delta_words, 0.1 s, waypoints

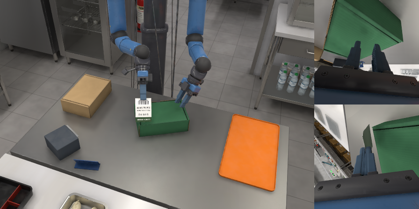R -38 925 1108, 5 68 -73, -5 73 68, 0. L 145 985 1146, -44 85 -28, 59 3 -81, 28. Base. Camera 1111, 2 66 75, 100 -3 0

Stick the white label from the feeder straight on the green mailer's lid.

R right 83 down 1 away 35 ccw 6 close 1 L right 0 tipaway 0 B500500500
